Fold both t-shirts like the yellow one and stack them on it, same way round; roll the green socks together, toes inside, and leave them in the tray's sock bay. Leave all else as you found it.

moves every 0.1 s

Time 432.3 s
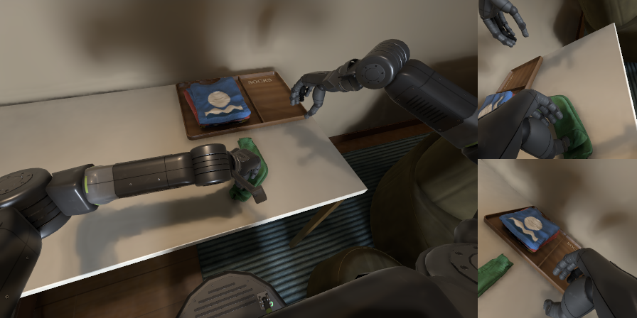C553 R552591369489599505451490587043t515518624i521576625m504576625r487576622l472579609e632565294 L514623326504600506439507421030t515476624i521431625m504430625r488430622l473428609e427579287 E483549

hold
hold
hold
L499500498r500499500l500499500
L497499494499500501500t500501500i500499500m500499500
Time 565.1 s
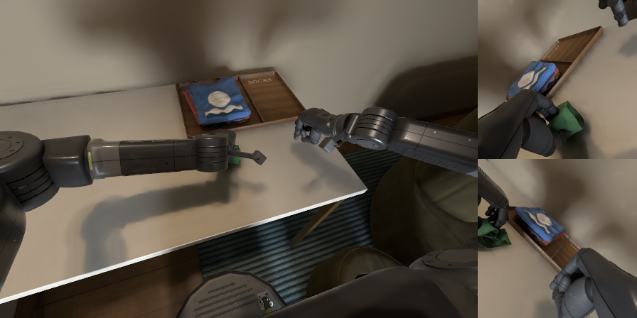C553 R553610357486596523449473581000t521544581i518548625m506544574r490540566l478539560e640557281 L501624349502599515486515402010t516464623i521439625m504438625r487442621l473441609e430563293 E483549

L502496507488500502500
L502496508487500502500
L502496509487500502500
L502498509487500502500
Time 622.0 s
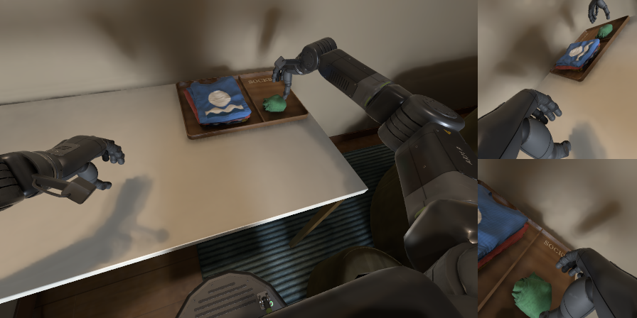C553 R547608419496599511470488595077t515500624i521593625m504593625r487593622l473591608e599566323 L438596312502598518488519402043t515482625i521424625m504424626r487424622l472421609e378550233 E483549

hold
R502501500500499500500
R501502501
hold
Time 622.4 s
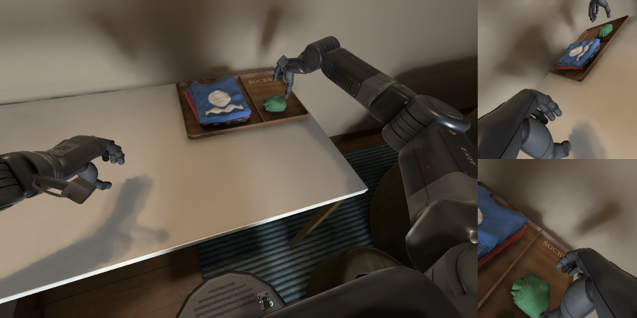C553 R548607418496599512469488594077t515500624i521593625m504593625r487593622l473591608e601566322 L438596312502598518488519402043t515482625i521424625m504424626r487424622l472421609e378550233 E483549

hold
hold
hold
R501502502
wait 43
R500502500502500501500t500503500i500498500m500499500r500498500l500501500
R499503499504501502500t500508501i500495501m500498501r500495500l500499500
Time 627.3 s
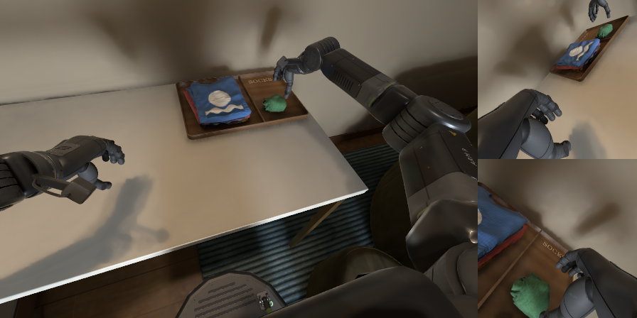C553 R548607418496599514470485594075t515502624i521592625m504592625r487592622l473591608e601566322 L438596312502598518488518402043t515482625i521424625m504424626r487424622l472421609e378550233 E483549

R499504498505501502500t500505500i500495500m500495500r500496500
R499504498506501502500t500503500i500498500m500498500r500494500l500496501
R499504498506502502500t500499500m500499500r500499500
R499506497506502503500t500504500i500495500m500495500r500495500l500495500
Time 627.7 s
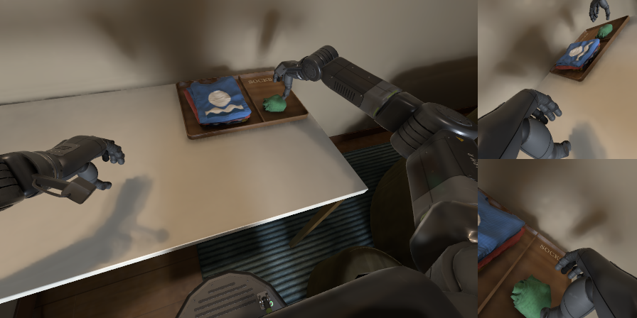C553 R547608418494597523473477593068t515506625i521588625m504589625r487587622l473587609e605568319 L438596312502598518488518402043t515482625i521424625m504424626r487424622l472421609e378550233 E483549

R498506497507501503500t500504500i500495500r500496500
R499508497507501502500t500503500i500495500m500495500r500495500l500496500
R499509497507501502500t500503500i500495500m500495500r500496500
R499511497507501502500t500504500i500495500m500495500r500495500l500495500
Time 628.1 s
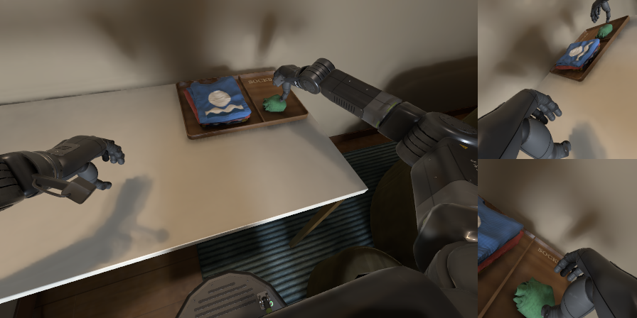C553 R546610416491594533476466591056t515510625i521581625m504582625r487581622l473583609e608571317 L438596312502598518488518402043t515482625i521424625m504424626r487424622l472421609e378550234 E483549

R500511496507501502500i500495500m500495500r500495500
R500512496506501502500t500504500i500495500m500495500r500495500l500496500e496508499
R500513497506500502500t500504500i500495500m500495500r500496500l500497500e495508500
R500514497506500502500t500504500i500495500m500495500r500495500l500496500
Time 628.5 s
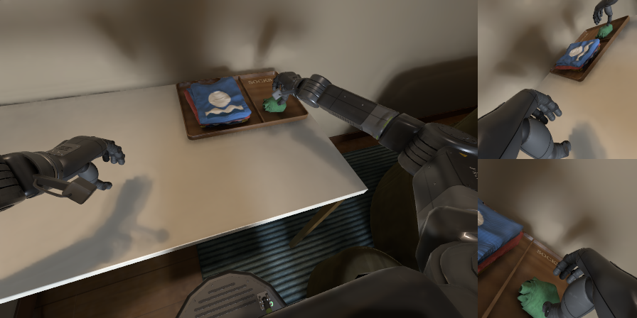C553 R545614415489590542477457587045t515515625i521575625m504576625r487576622l473577609e610575314 L438596312502598518488519402043t515482625i521424625m504424626r487424622l472421609e378550234 E483549

R501517496505500502500t500504500i500496500m500495500
R502518497505500502500t500505500
R501519498t500505500
R501518499t500504500i500498500m500499500
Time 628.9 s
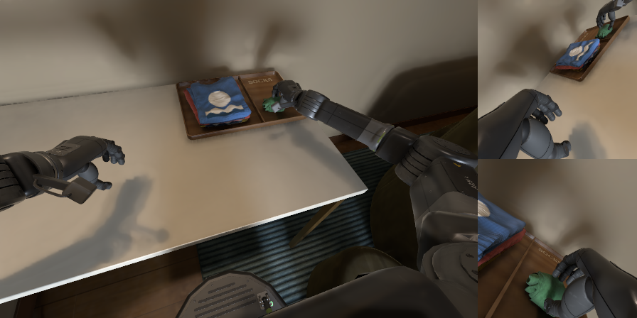C553 R546620414488588546479452585037t515520625i521572625m504572625r487572622l473575609e611580311 L438596312502598518488518402043t515482625i521424625m504424626r487424622l472421609e378550234 E483549

R500514501499500499500t500502500i501500500
R500511502497500499500
R500507504494500499500i500501500m500501500
R500505504493500498500
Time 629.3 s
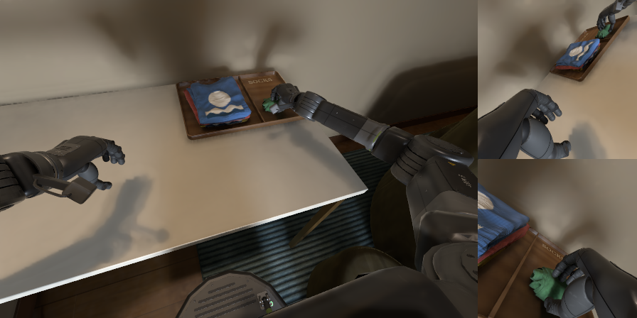C553 R546624414489590542478456587035t515522625i521572625m504572625r487572622l473575609e609581312 L438596312502598518488518402043t515482625i521424625m504424626r487424622l472421609e378550234 E483549

R500503504494500498500
R499502504
R500501505497500500500
R500502506497499500500
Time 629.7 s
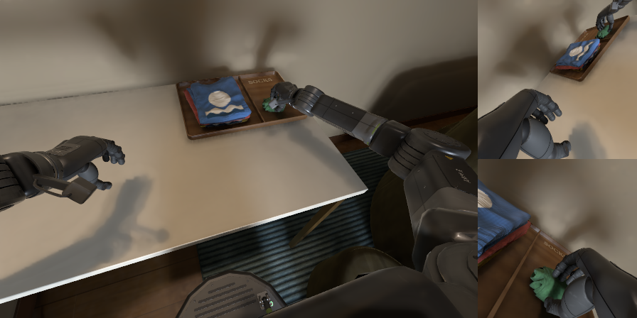C553 R545624416490592538478461589035t515522625i521572625m504572625r487572622l473575609e607578314 L438596312502598518488518402043t515482625i521424625m504424626r487424622l472421609e378550234 E483549

R499502507496499499500
R499503508496500499500
R498502509496500499500
R499503509496500499500
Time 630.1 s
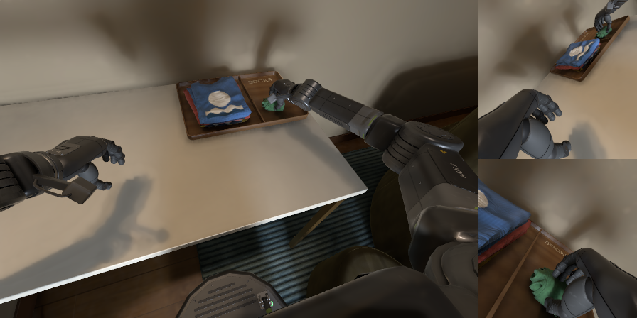C553 R544624418491594533477466591035t515522625i521572625m504572625r487572622l473575609e604577317 L438596312502598518488518402043t515482625i521424625m504424626r487424622l472421609e378550234 E483549

R499502511496500499500
R498502512495499499500
R497503514495499499500
R497503515495500499500
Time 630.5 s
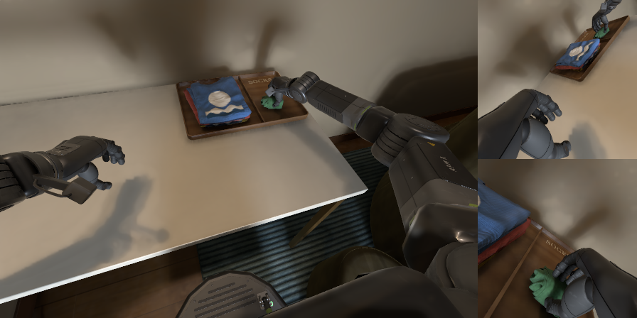C553 R543624423493596528477471593035t515522625i521572625m504572625r487572622l473575609e599575321 L438596312502598518488519402043t515482625i521424625m504424626r487424622l472421609e378550234 E483549

R498503513496500499500
R499503510497499499500
R500503507
R500504505500500500500
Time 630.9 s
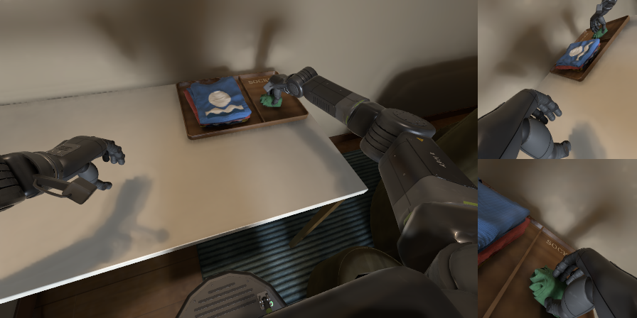C553 R543625425494597525476474594035t515522625i521572625m504572625r487572622l473575609e593574323 L438596312502598518488518402043t515482625i521424625m504424626r487424622l472421609e378550234 E483549

R500504503502500501500
R501505502503500501500
R502504502503499501500e497497502
R501504502503499501500e497497502
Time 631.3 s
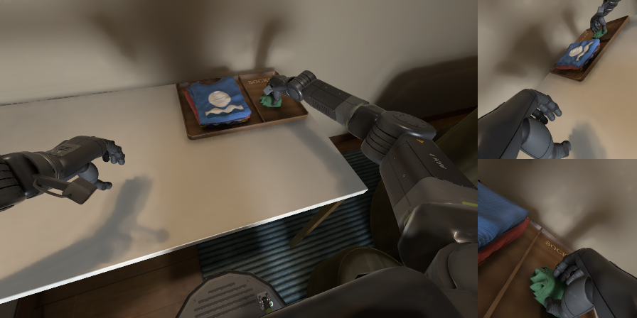C553 R543625426493595529477470592035t515522625i521572625m504572625r487572622l473575609e594575323 L438596312502598518488519402043t515482625i521424625m504424626r487424622l472421609e378550234 E483549

hold
hold
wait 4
R502502502
hold
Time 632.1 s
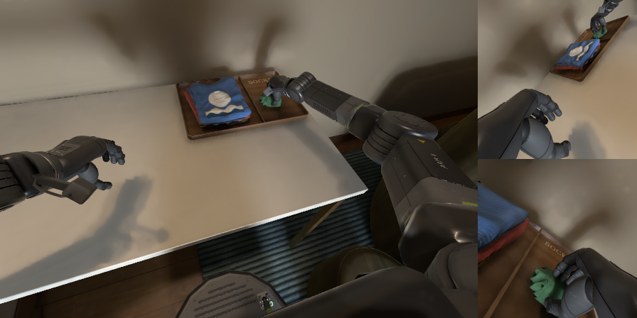C553 R543625426493595531477468592035t515522625i521572625m504572625r487572622l473575609e595575322 L438596312502598518488519402043t515482625i521424625m504424626r487424622l472421609e378550234 E483549

hold
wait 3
R501504502501500501500
R501505501503500501500
R501506501503499501500
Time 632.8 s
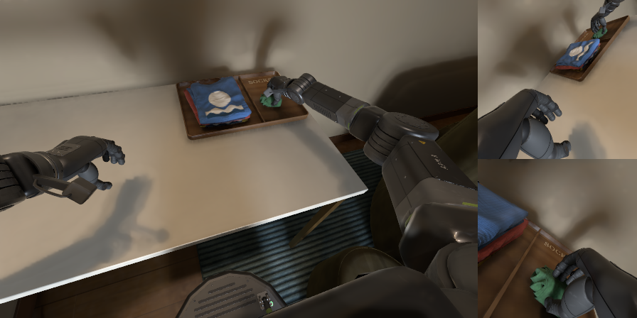C553 R543626426492594533477466591035t515522625i521572625m504572625r487572622l473575609e595576322 L438596312502598518488518402043t515482625i521424625m504424626r487424622l472421609e378550234 E483549

R500505501502499501500
R500504501501499501500
hold
R501501502
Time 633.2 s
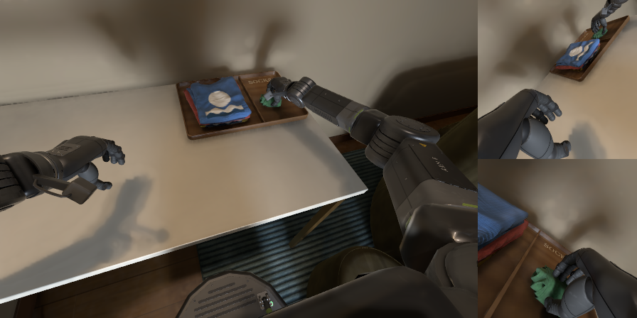C553 R543626426491593535477463590035t515522625i521572625m504572625r487572622l473575609e596577321 L438596312502598518488519402043t515482625i521424625m504424626r487424622l472421609e378550234 E483549

R501498502
R501495502
R501494502
R501493502498500500500
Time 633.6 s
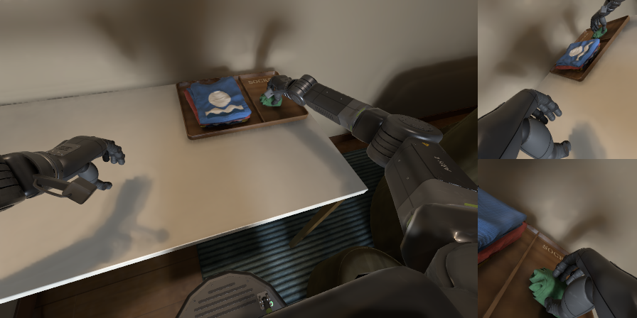C553 R543624426491593535477463590035t515522625i521572625m504572625r487572622l473575609e597576321 L438596312502598518488518402043t515482625i521424625m504424626r487424622l472421609e378550234 E483549

R501492502t500499500i500501500m500501500r500501500l500501500
R501491501497499499500
R502491501496499499500t500498500i500502500m500502500r500502500l500502500
R502489501495499499500t500497500i500502500r500502500
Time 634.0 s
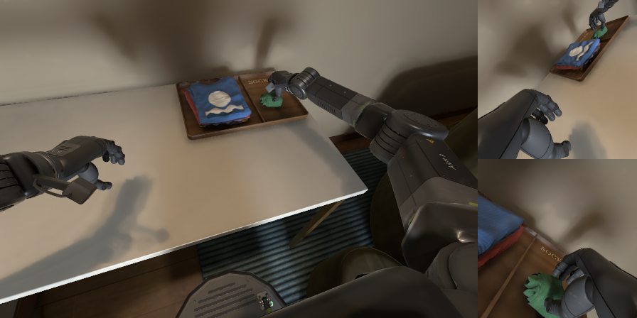C553 R543619425492594533477466591037t515521625i521573625m504573625r487574622l473576609e597573322 L438596312502598518488518402043t515482625i521424625m504424626r487424622l472421609e378550234 E483549

R503489499494499499500i500502500
R504488498494498499500t500496500i500503500m500503500r500503500l500503500
R504487498494498499500t500498500i500502500m500502500l500502500
R505487497495498499500t500496500i500505500m500505500r500505500l500505500
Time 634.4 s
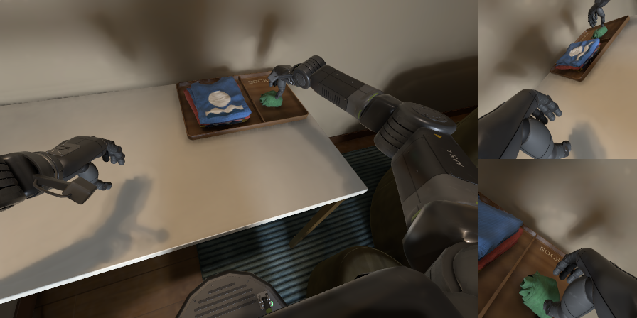C553 R544614424493596525475474593044t515517625i521576625m504576625r487577622l473579609e598569322 L438596312502598518488518402043t515482625i521424625m504424626r487424622l472421609e378550234 E483549

R506487496495497499500t500498500i500502500m500502500r500502500l500502500
R508489495495497498500t500495500i500505500m500505500r500505500l500505500
R508490496495497499500t500498500i500501500m500501500r500501500l500501500
R507492496496497499500t500495500i500505500m500505500r500505500l500503500
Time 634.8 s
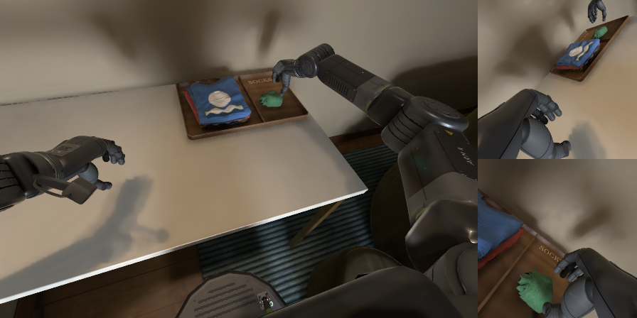C553 R546608422494598520472480594052t515513625i521580625m504581625r487581622l473583609e600566322 L438596312502598518488519402043t515482625i521424625m504424626r487424622l472421609e378550234 E483549

R507494496496497499500l500503500
R505497498
Rl500502500
hold
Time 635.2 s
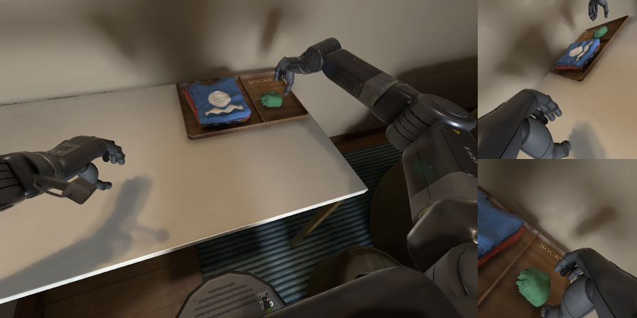C553 R548606420495599516469483594059t515510625i521584625m504584625r487584622l472587609e602565322 L438596312502598518488518402043t515482625i521424625m504424626r487424622l472421609e378550234 E483549

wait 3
R500502501
hold
R500502502
hold
hold
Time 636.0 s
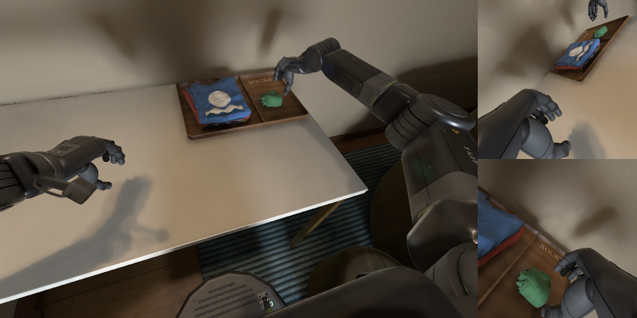C553 R548606420495598516469483594059t515510625i521584625m504584625r487584622l472587609e601565322 L438596312502598518488518402043t515482625i521424625m504424626r487424622l472421609e378550234 E483549

hold
R503499494t500499500i500501500m500501500r500501500l500501500e501490501
R504496488500498500500t500498500i500502500m500502500r500502500
R506494483
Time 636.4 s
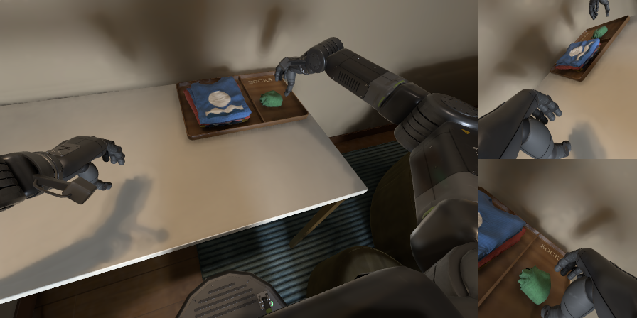C553 R549605417495598517468482593061t515509625i521585625m504585625r487586622l472588609e605564321 L438596312502598518488518402043t515482625i521424625m504424626r487424622l472421609e378550233 E483549

R506494481499497501500t500498500i500502500m500502500r500502500l500501500
R507493479499497501500
R507492478499497500500t500498500i500502500m500502500r500502500
R507492476499497500500l500501500
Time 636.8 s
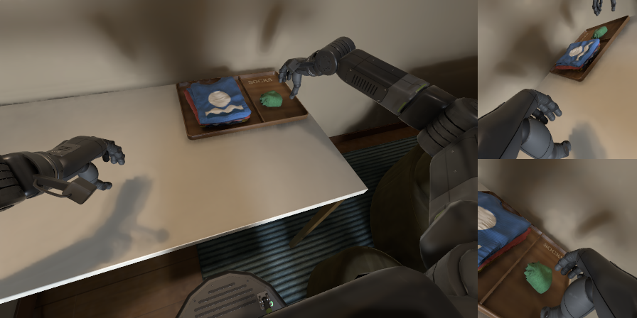C553 R551601408494598517465482592065t515507625i521587625m504587625r487588622l472589609e613562316 L438596312502598518488518402043t515482625i521424625m504424626r487424622l472421609e378550234 E483549

R506492474499496500500t500498500i500502500m500502500r500502500l501502500
R507493473499496501500
R507493472499496501500t500497500i500502500m500502500r500502500l500502499
R507494471499496500500
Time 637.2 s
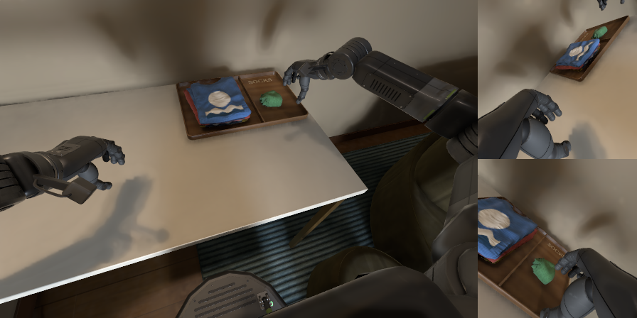C553 R553597397493598517461482590069t515505625i521589626m504589625r487590622l473589609e621560309 L438596312502598518488518402043t515482625i521424625m504424626r487424622l472421609e378550234 E483549

R506494470499496500500t500497500i500502500m500502500r500502500l499504499
R506495470499496500500
R506496471498496500500t500498500i500502500m500502500r500502500l500504498
R506496471498496500500l500503499e506490494
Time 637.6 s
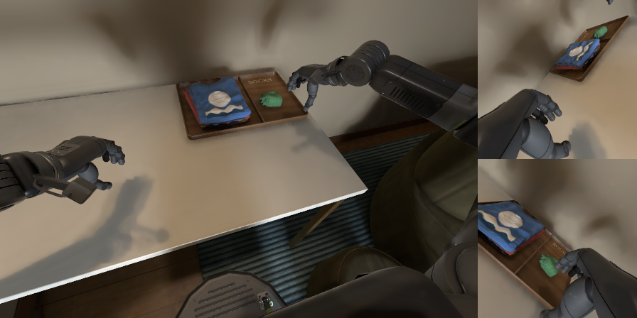C553 R555594385493598516457483589074t515502625i521591626m504591625r487592622l473591608e629558301 L438596312502598518488518402043t515482625i521424625m504424626r487424622l472421609e378550234 E483549

R506496472498496500500t500498500i500502500m500502500r500502500l500503499
R505497473498497500500
R504498475498497500500i500502500m500502500r501502500l500502499
R504499477498497500500t500499500
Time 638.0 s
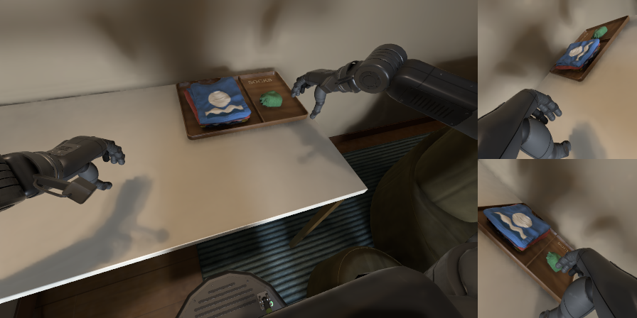C553 R556592374493599514454484587078t515500625i521593626m504593625r487594622l473593608e634554294 L438596312502598518488518402043t515482625i521424625m504424626r487424622l472421609e378550234 E483549

R504499478498496500500l500502499
R503500480i500501500m500501500
R503501483498497499500
R502502490
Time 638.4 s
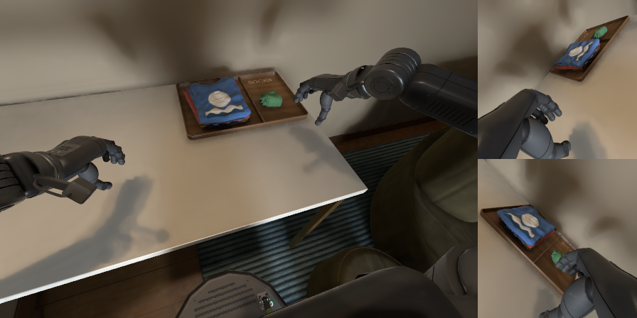C553 R557591366493599513450485586079t515500625i521594626m504594625r488594622l473593608e638553288 L438596312502598518488519402043t515482625i521424625m504424626r487424622l472421609e378550234 E483549

hold
R501503500
hold
hold
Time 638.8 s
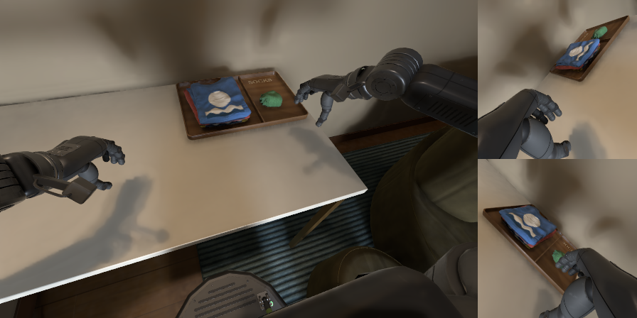C553 R557591366493599513450486586079t515500625i521594626m504594625r488594622l473593608e638552287 L438596312502598518488519402043t515482625i521424625m504424626r487424622l472421609e378550234 E483549

hold
hold
hold
hold
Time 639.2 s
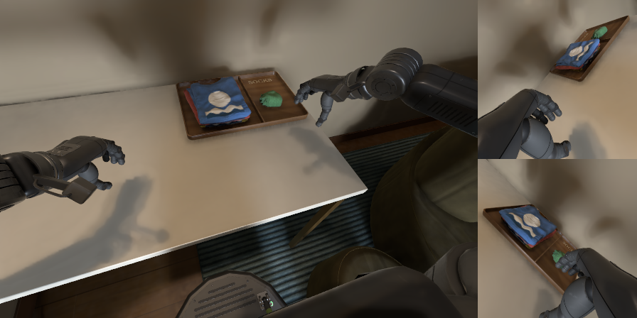C553 R557591366493599513450486586079t515500625i521594626m504594625r488594622l473593608e638552287 L438596312502598518488519402043t515482625i521424625m504424626r487424622l472421609e378550234 E483549

hold
hold
hold
hold
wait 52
done
